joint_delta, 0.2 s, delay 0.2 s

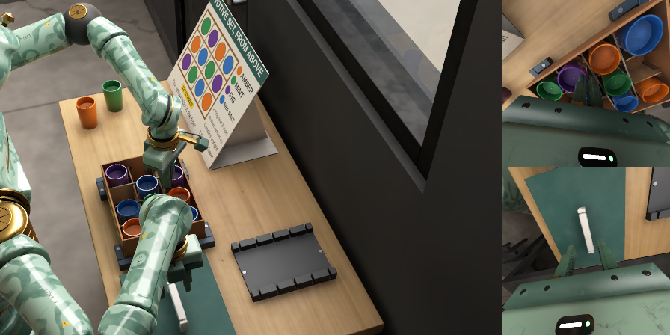R joints 110 84 -89 136 -125 113 -67, 388 -343 115, 1 -1 -100, 99 -15 1, 40. L joints 120 2 -106 88 130 -90 55, 499 -50 89, -1 0 -100, -80 -60 0, 4. Torso joints 169. Base. Camera 132 -1102 1258, 34 61 -71, 88 -47 2

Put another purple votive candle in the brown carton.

R500500500500500500500500 L483499493499478513498510
